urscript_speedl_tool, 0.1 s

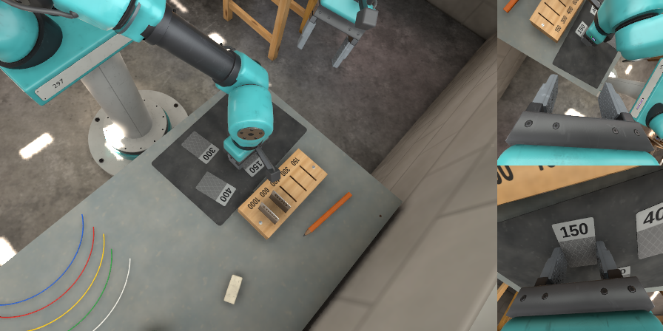R 36 664 277, 0 100 0, -72 0 -70, 50. L 172 449 414, -35 85 -41, -92 -21 34, 68. Camera 680, 6 94 35, 100 -7 0

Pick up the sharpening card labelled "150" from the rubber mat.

speedl(in_tool([-0.006, 0.003, -0.072, 0.19, 0.29, -0.41]), a=5) # right
rq_move(146) # right
speedl(in_tool([0.024, 0.019, 0.028, -0.16, 0.05, 0.17]), a=5) # left
rq_move(71) # left
